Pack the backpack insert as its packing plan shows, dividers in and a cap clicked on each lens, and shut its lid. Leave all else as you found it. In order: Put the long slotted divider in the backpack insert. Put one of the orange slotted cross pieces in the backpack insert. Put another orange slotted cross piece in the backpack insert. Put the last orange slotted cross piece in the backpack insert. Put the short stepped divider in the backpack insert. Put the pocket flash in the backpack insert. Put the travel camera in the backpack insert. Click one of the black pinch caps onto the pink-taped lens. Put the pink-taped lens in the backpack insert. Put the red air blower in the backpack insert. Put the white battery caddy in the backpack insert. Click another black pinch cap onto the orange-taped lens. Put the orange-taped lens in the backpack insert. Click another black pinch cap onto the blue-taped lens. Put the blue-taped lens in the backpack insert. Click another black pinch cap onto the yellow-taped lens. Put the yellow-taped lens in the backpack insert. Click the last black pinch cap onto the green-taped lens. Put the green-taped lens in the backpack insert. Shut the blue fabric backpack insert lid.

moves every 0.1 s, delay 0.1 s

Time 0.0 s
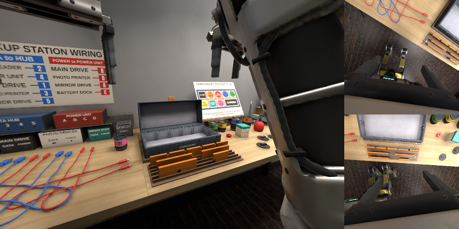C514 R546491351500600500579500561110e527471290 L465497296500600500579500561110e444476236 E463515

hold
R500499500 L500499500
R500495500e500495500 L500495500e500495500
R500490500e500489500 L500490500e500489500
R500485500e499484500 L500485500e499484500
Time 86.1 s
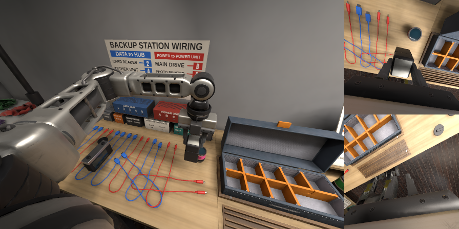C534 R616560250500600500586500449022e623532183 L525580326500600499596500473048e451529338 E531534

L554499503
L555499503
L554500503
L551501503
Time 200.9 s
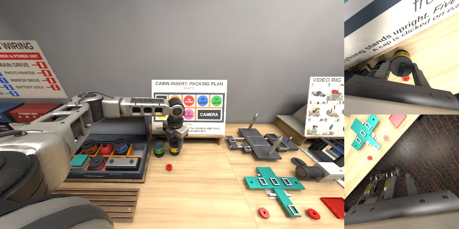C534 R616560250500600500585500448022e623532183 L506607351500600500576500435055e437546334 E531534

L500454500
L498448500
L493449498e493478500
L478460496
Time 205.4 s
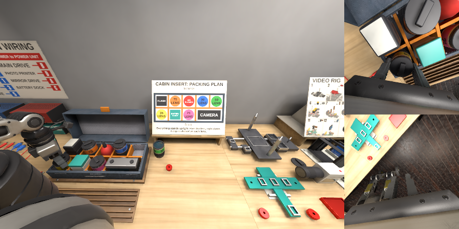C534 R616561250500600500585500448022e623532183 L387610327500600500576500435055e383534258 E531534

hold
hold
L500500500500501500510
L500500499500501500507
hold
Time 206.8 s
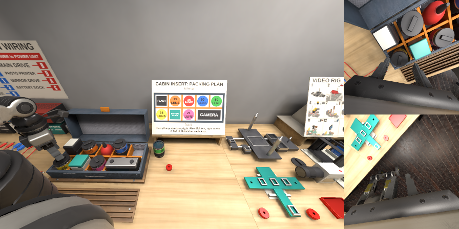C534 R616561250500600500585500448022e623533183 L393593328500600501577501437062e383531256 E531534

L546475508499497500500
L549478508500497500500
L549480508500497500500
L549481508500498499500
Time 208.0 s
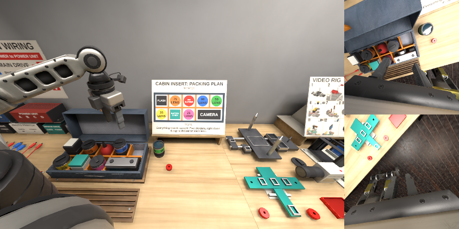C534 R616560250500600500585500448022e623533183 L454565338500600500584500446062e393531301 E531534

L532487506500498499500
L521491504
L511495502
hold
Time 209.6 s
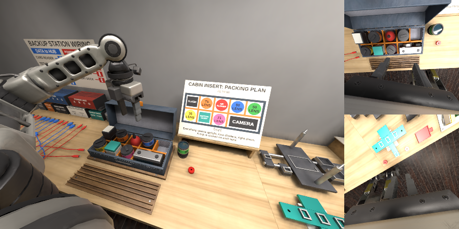C534 R616560250500600500585500448022e622533180 L466560340500600500586500449062e406531318 E531534

L499500499 B500500577
B500500577
B500500575
B500500571
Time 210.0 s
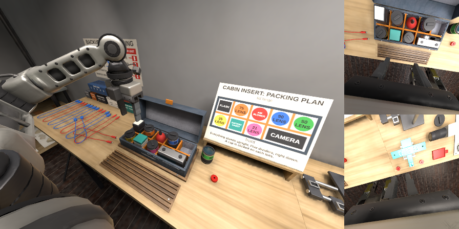C534 R616560250500600500585500448022e622533180 L466560340500600500586500449062e406531318 E531534

B500500566
B500500559
L501500500 B500500551
B500500542
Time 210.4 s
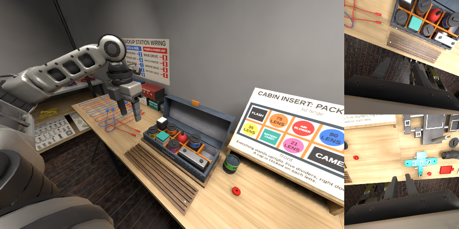C534 R616560250500600500585500448022e623533181 L466560340500600500586500448062e405531317 E531534

B500500532
R500500499 B500500520
L501500500 B500500509
R501500499
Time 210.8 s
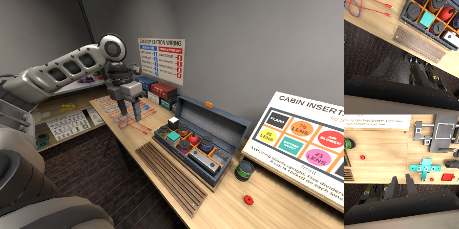C534 R616560250500600500585500448022e624533184 L466560340500600500586500448062e404531316 E531534

L501500501
hold
hold
hold
E495500
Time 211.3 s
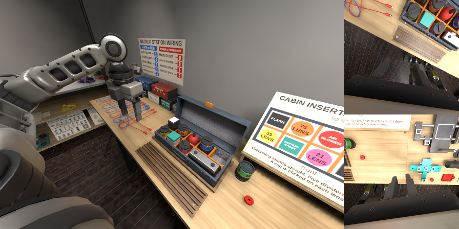C534 R616560250500600500585500448022e623533183 L466560340500600500586500449062e404531316 E531534

E476500
E445500
E411500
E384500
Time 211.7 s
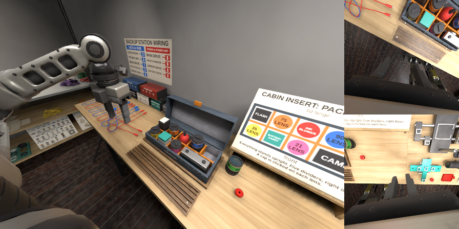C534 R611560271500600500594500465022e631533207 L447560331500600500594500466062e390531295 E520534

E370500
E372500
E389500
E419500
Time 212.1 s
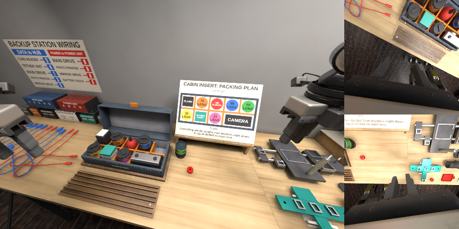C534 R581560317500600500599500513022e628533270 L407560293500600500599500514062e374531234 E492534

hold
hold
hold
hold
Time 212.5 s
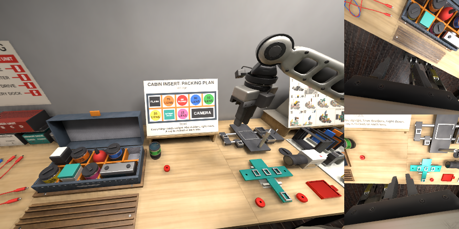C534 R561560332500600500594500534022e617533296 L396560271500600500594500535062e377531207 E480534

hold
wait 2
R510505502500501500506
R521511504
R532517506500502500500
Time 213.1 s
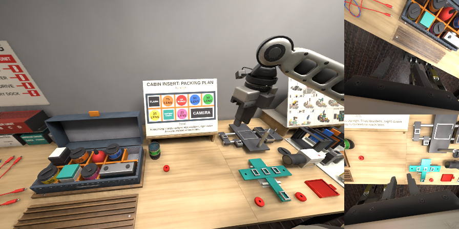C534 R564562332500600500594500533028e618533294 L396560271500600500594500535062e377531206 E480534

R540521508500502500500
R545523509500503500500
R548524510500503500500
R548525510500503500500
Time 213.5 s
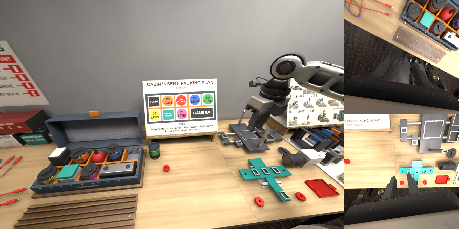C534 R581571336500600500595500530028e624531282 L396560271500600500594500535062e377531206 E480534

R548525510501503500500
R548525510501503500500
R548524510500503499500
R547524510500503499500
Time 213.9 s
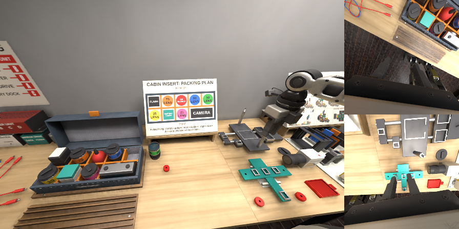C534 R603582340499600500597501526028e627528273 L396560271500600500594500535062e377531206 E480534

R547525510501503500500
R548525509501503500500
R548525510500503499500
R546525510500503499500
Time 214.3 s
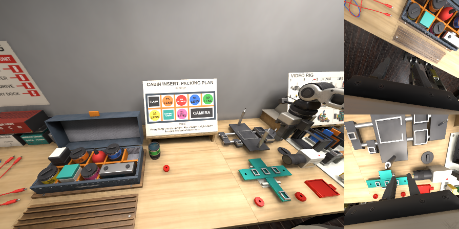C534 R627595345500600500598500521028e627528274 L396560271500600500594500535062e377531206 E480534

R545525510500503500500
R544523510
R540522510501502500500
R528520507
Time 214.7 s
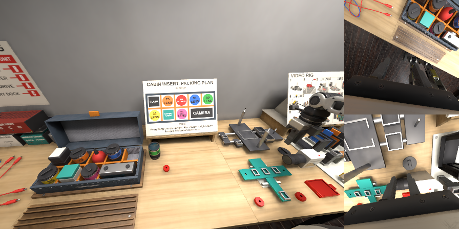C534 R646605349499600500598501517028e624533283 L396560271500600500594500535062e377531206 E480534

R516516504500501499500
R506509503500501499500
hold
hold
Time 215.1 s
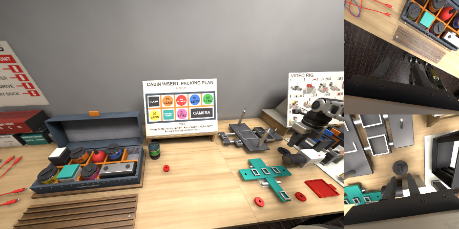C534 R651609350500600500599500516028e622536286 L396560271500600500594500535062e377531206 E480534

hold
hold
R499507502500499500500
R498515503500498500500
R497520505500498500500
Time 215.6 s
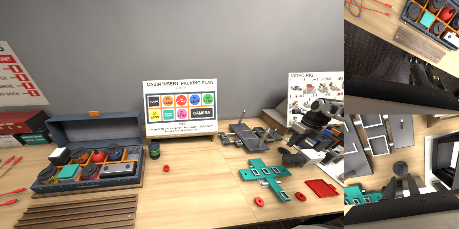C534 R650611351500600500599500517028e621537288 L396560271500600500594500535062e377531206 E480534

R498521505500498500500
R499519503
R500514501500499500500
R500510500
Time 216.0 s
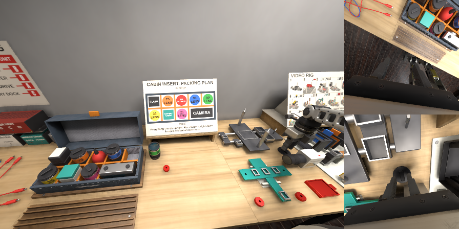C534 R650619352500600500598500519028e619540291 L396560271500600500594500535062e377531206 E480534

R500508500
R500505500
hold
hold
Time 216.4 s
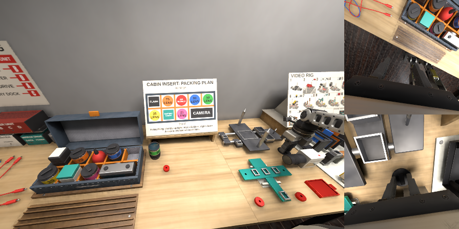C534 R650623352500600500598500520028e618542292 L396560271500600500594500535062e377531206 E480534

R500500500500500500472
hold
hold
hold
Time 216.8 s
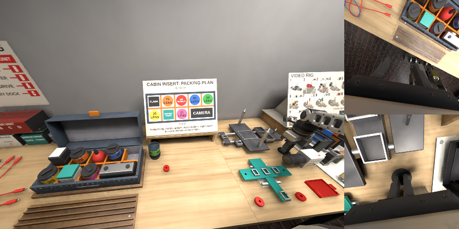C534 R650623352500600500598500520011e618542292 L396560271500600500594500535062e377531206 E480534

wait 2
R500489500
R500477500500499500500
R500464500500498500500
R500456499500496500500
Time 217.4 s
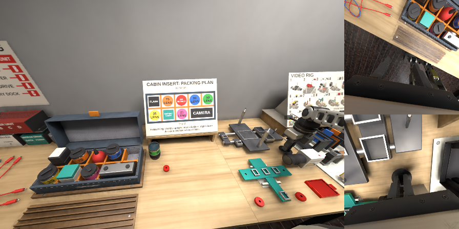C534 R650618352500600500598500520011e620540291 L396560271500600500594500535062e377531206 E480534

R501453491500496500500
R501457480500496500500
R498473467500495500500e515482460
R491490459499495501500e512483455
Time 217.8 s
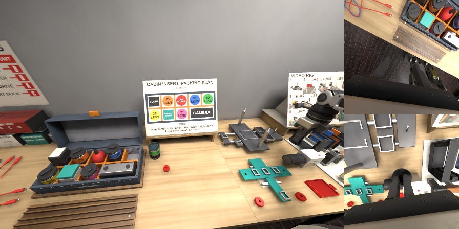C534 R650598348501600500597499526011e625532281 L396560271500600500594500535062e377531206 E480534

R472499470499496501500e508489465
R455500488500496501500e503491479
R447501500500497501500e501497493
R446501503499497501500
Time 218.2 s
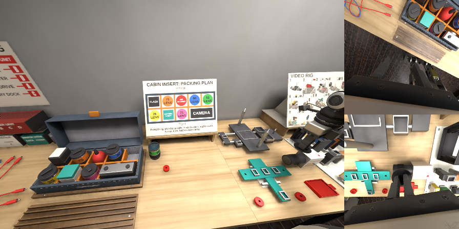C533 R639596336501600501595499533011e628526266 L396560271500600500594500535062e377531207 E480534

R445500504499497501500
R446500504500497500500
R446500505500497500500
R446500504500497501500
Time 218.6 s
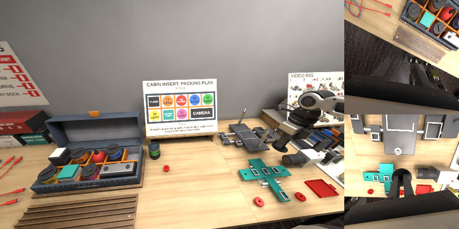C534 R615596337501600500593499537011e628527268 L396560271500600500594500535062e377531206 E480534

R446500504500497501500
R446500504500497501500
R447500504500497500500
R447500504500497500500
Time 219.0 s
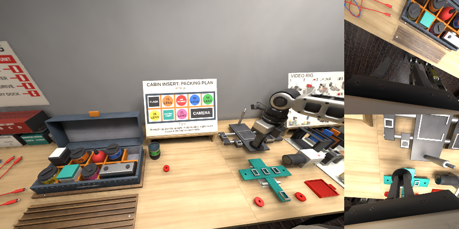C534 R591596339500600500591500541011e626530277 L396560271500600500594500535062e377531206 E480534

R447500504500497500500
R447500504500497500500
R446500504500497501500
R446500504500497501500
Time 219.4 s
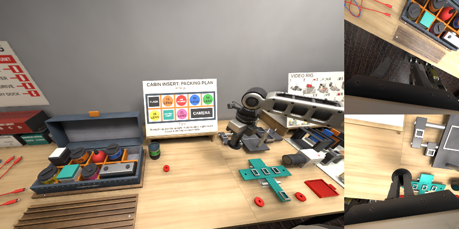C534 R568596341501600500589499545011e620536291 L396560271500600500594500535062e377531206 E480534

R447499504500497500500e472512536
R447499504500497500500e467510536
R447500504500497500500e464509534
R447501503500497501500
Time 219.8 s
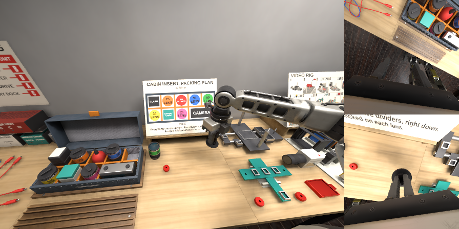C534 R544595342500600500587500549011e607542307 L396560271500600500594500535062e377531206 E480534

R447500504500497501500
R446499504500497500500
R446500504500497500500
R447500503500497500500
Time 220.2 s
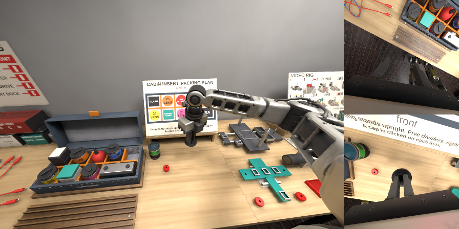C534 R520595344500600500585500553011e588545320 L396560271500600500594500535062e377531206 E480534

R447499504501497501500
R447499504501497501500
R450500503
R455501503500498500500e457497504
